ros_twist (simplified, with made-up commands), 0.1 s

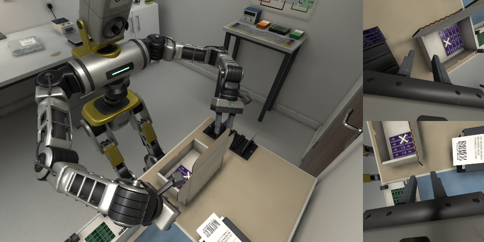R 578 -175 156, -3 47 -88, 100 6 0, 30. L 508 159 143, 31 -45 -84, -53 -81 25, 37. Base. Camera 748 -314 707, -48 50 -72, 70 71 3

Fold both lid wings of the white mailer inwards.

right_twist: {linear: {x: 0.000, y: 0.000, z: 0.000}, angular: {x: 0.00, y: 0.00, z: 0.00}}
right_gripper: {position: 0.030}
left_twist: {linear: {x: 0.032, y: 0.088, z: 0.026}, angular: {x: 0.12, y: -0.18, z: -0.71}}
left_gripper: {position: 0.037}
cmd_vel: {linear: {x: 0.000, y: 0.000}, angular: {z: 0.00}}
